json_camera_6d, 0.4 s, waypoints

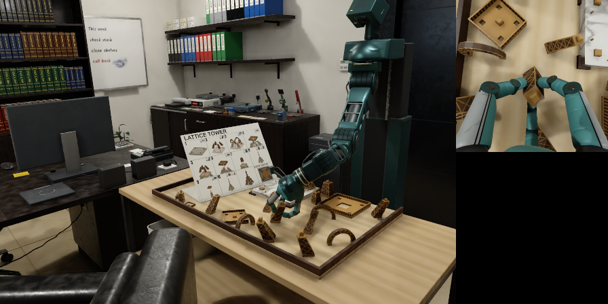R 183 201 1221, -24 72 65, 94 0 35, 26, tips 0 -20 152, 18 10 151, -21 12 152. Base. Camera 594, -4 -96 -26
{"arm": {"position": [0.183, 0.201, 1.221], "rotation": [-0.250, -0.690, 0.679, 0.938, 0.000, 0.346], "gripper": 0.026, "thumb": [0.000, -0.020, 0.152], "index": [0.018, 0.010, 0.151], "middle": [-0.021, 0.012, 0.152]}, "base": [0.000, 0.000, 0.000]}

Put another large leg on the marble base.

{"arm": {"position": [0.182, 0.181, 1.216], "rotation": [-0.248, -0.697, 0.673, 0.937, 0.003, 0.348], "gripper": 0.010, "thumb": [0.000, -0.009, 0.148], "index": [0.005, 0.004, 0.146], "middle": [-0.005, 0.003, 0.145]}, "base": [0.000, 0.000, 0.000]}
